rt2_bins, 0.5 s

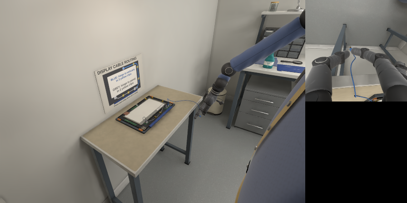R 592 -591 762, 29 16 -94, -18 98 12, 66, tips 0 -30 177, 15 -4 167, -15 122 159. Base. Camera 164 330 1468, 61 -59 -52, -72 -70 -5

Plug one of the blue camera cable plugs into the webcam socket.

0 128 128 128 128 128 128 127 128 120 129 128 128 128 128 128 128 128 128 128
